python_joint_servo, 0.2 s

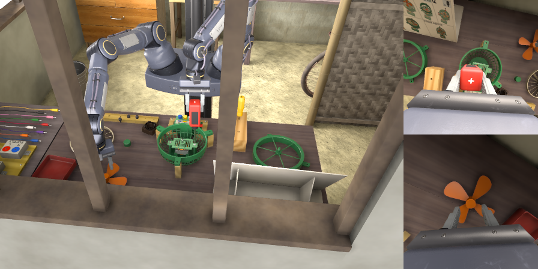R joints 15 71 20 42 -41 70 -25, 665 -281 75, 0 0 -100, 52 -86 0, 51. L joints -33 32 -6 100 -31 49 51, 482 52 256, 26 3 -97, 10 -100 0, 42. Torso joints 580. Base. Camera 1511 174 1085, -73 -7 -68, -10 99 1
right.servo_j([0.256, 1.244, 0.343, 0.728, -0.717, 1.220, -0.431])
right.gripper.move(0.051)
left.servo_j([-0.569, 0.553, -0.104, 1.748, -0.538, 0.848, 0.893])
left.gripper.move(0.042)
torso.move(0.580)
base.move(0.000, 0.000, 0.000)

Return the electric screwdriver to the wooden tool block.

left.servo_j([-0.570, 0.545, -0.102, 1.745, -0.536, 0.858, 0.890])
left.gripper.move(0.029)
